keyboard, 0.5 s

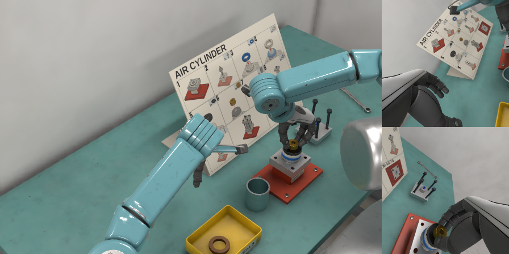R 259 878 948, 1 100 1, 92 -1 38, 20, tips 13 28 124, 24 64 125, 6 63 125. L 5 832 806, 0 100 0, 26 0 -97, 57, tips 15 -10 124, 21 -83 126, 4 -83 125. Base. Camera 1005, 0 66 75, 100 0 0

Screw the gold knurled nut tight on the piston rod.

R> q50 z11 thumb 0 -10 0 index 0 7 0 middle 0 9 0
